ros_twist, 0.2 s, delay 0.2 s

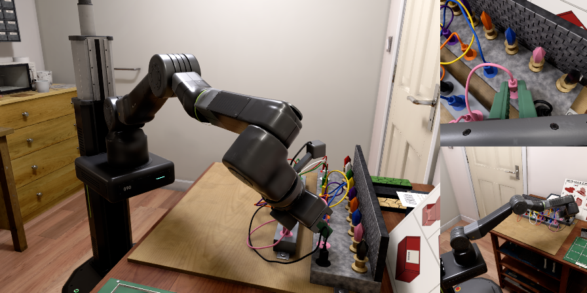R 849 -32 76, 19 67 -72, 96 -28 0, 11. Camera 1119 -547 407, -69 66 -30, 69 73 0

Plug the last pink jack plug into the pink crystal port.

twist: {linear: {x: -0.003, y: 0.004, z: -0.007}, angular: {x: 0.00, y: 0.00, z: 0.00}}
gripper: {position: 0.000}
